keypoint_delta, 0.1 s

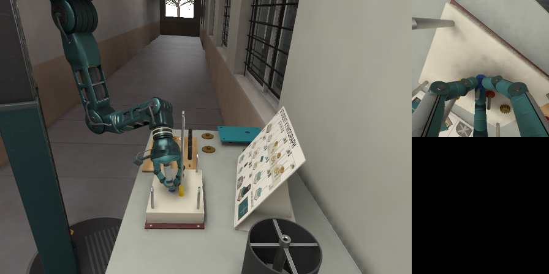R -80 511 685, 17 98 -7, -13 9 99, 9, tips 0 -13 152, 11 6 152, -11 6 152. Base. Camera 586, 3 44 90, 100 -6 0

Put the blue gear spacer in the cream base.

R499506501500501508502499491t500506497i493494496m507494496 B500500500
